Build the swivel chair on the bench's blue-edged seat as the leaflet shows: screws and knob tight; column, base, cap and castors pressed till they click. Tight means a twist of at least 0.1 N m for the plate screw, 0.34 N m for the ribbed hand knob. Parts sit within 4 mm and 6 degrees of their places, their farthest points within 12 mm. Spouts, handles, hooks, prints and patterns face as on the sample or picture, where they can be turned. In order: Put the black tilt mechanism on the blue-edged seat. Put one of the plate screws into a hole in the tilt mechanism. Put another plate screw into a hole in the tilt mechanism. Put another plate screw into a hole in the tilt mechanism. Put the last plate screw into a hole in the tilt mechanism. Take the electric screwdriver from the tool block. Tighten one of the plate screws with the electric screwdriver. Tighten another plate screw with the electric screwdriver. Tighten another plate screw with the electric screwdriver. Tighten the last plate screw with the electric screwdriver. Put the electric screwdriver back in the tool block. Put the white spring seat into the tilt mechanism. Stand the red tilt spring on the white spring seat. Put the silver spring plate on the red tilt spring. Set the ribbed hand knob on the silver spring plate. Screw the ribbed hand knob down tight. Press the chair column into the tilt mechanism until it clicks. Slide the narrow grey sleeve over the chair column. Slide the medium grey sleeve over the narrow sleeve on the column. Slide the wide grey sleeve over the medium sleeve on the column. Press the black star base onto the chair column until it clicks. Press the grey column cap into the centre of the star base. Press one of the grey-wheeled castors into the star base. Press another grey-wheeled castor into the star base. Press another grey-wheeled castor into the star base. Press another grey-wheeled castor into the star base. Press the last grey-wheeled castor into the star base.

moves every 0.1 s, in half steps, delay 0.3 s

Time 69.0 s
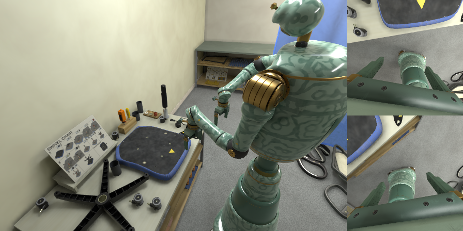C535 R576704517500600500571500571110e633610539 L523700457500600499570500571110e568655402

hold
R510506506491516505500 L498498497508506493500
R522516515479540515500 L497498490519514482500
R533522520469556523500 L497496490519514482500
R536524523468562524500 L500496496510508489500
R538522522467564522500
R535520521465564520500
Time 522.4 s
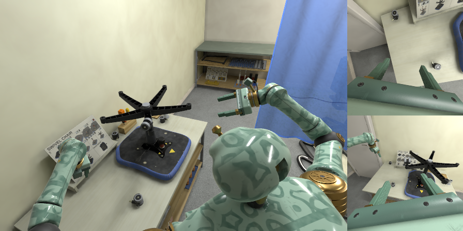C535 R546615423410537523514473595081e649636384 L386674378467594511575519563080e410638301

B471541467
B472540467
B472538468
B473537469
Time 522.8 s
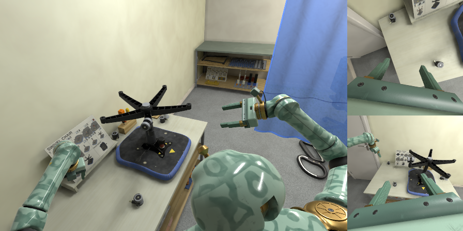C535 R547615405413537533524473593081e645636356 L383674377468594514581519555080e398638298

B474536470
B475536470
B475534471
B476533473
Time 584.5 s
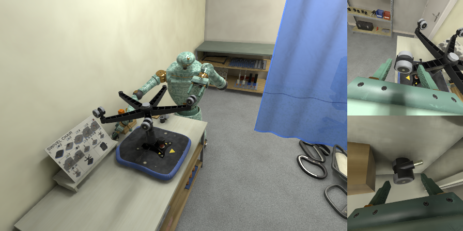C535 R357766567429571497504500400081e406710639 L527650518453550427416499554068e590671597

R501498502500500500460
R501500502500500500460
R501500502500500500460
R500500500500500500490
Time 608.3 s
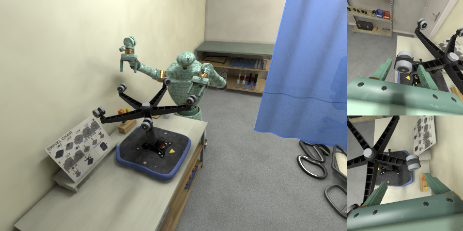C535 R410632583488586451403500522100e408642654 L527650518453551427416499554068e589671597

hold
hold
L500470535500500500532
L497440569
R500498504 L496424588
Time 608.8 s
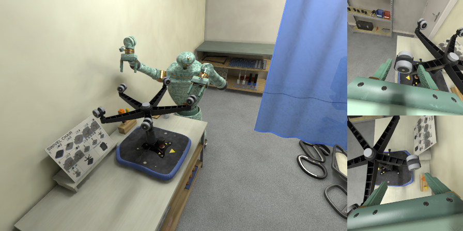C535 R410632583488586451402500522100e408642654 L527650518453551427416499554068e589671597

L496432581
L498460548
L500486516
L501498502
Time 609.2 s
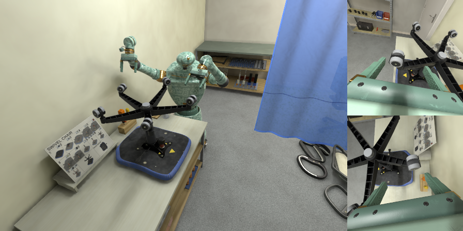C535 R410632584489586451402500522100e408642654 L526638532453550427416499554100e591665599

hold
hold
hold
hold
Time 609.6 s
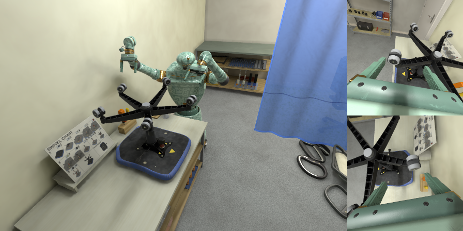C535 R410632583489586451402500522100e408642654 L526635536453551427416499554100e592662600

hold
hold
hold
hold
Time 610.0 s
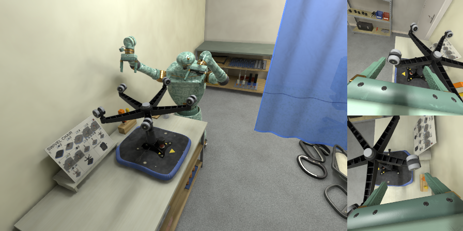C535 R410632583488586451402500522100e408642654 L526635536453551427416499554100e592662600

hold
hold
hold
hold
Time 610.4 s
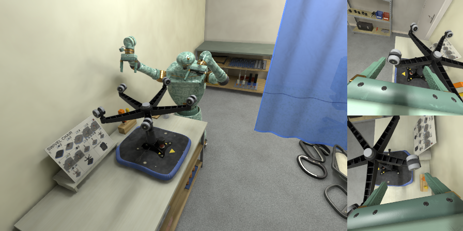C535 R410632583488586451402500522100e408642654 L526635536453551427416499554100e592662600

done
